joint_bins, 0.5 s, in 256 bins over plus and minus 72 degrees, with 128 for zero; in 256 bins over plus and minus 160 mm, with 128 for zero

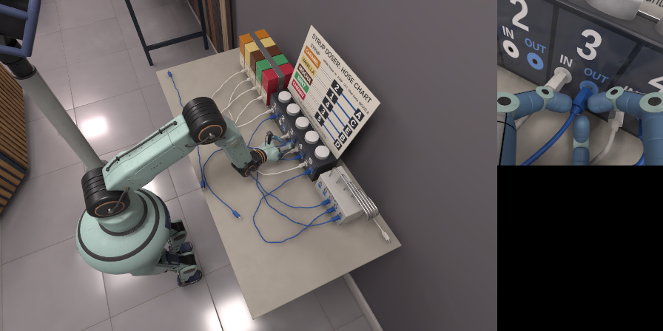R joints -1 54 108 -17 -58 107, 671 75 51, 91 26 -33, 20 -96 -21, 19, tips 0 -18 132, 15 9 132, -13 9 132. Torso joints 316. Base. Camera 247 -498 1086, 19 45 -87, 92 -40 -1

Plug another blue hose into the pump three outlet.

128 128 127 128 128 128 0 128 138 123 117 121 120 140 121 120 128 128 128 128
